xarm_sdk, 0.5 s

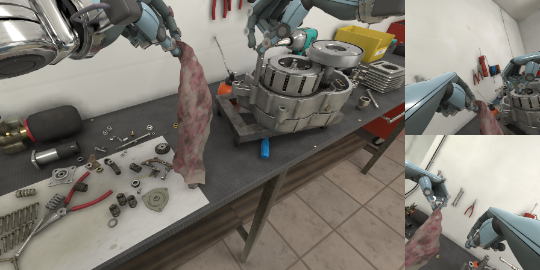R 481 -257 1231, 27 28 -92, 89 30 35, 0, tips 17 75 126, 19 96 128, 6 69 81, -9 63 71, -21 60 63. L 496 -101 1238, 14 -57 -81, -86 34 -39, 0, tips 16 -78 126, 19 -89 127, 7 -72 68, -10 -65 58, -22 -63 51. Head -19 41. Camera 125 -27 1357, 71 -24 -66, -32 -95 0
right.set_servo_cartesian([481.5, -257.0, 1230.6, 159.1, -9.5, 112.2])
right.set_gripper_position(0)
right.move_thumb(16.9, 74.5, 126.3)
right.move_index(18.7, 96.3, 128.5)
right.move_middle(5.8, 68.5, 81.1)
right.move_ring(-9.4, 63.2, 71.4)
right.move_little(-20.7, 60.2, 63.1)
left.set_servo_cartesian([495.8, -100.8, 1238.1, -154.4, -25.9, -123.4])
left.set_gripper_position(0)
left.move_thumb(15.7, -78.4, 126.3)
left.move_index(19.3, -89.4, 126.6)
left.move_middle(6.6, -72.1, 68.3)
left.move_ring(-10.0, -64.9, 57.7)
left.move_little(-21.8, -62.6, 50.8)
head.move(-18.6, 41.3)

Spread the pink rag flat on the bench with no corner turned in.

right.set_servo_cartesian([477.6, -263.1, 1234.3, 157.9, -7.5, 109.5])
right.move_thumb(15.6, 78.7, 125.5)
right.move_index(18.6, 95.7, 128.4)
right.move_middle(4.8, 68.5, 81.1)
right.move_ring(-9.8, 63.0, 71.3)
right.move_little(-20.1, 60.3, 63.1)
left.set_servo_cartesian([492.2, -102.0, 1233.6, -154.1, -29.0, -118.0])
left.move_thumb(17.5, -94.4, 119.4)
left.move_index(21.6, -71.9, 118.6)
left.move_middle(7.1, -69.5, 67.6)
left.move_ring(-10.3, -64.8, 58.0)
left.move_little(-20.9, -61.7, 51.1)
